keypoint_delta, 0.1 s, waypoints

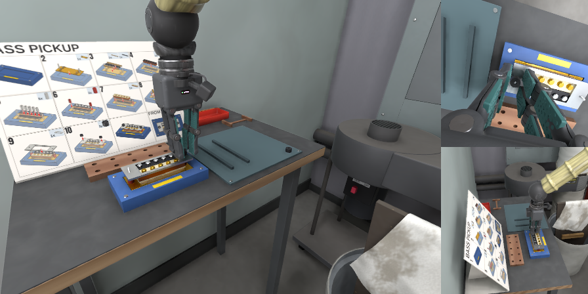R -79 209 433, 1 100 1, -81 1 -58, 20. Camera 274, 0 44 90, 100 -1 0

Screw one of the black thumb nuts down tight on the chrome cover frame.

R500501498475499517523499486
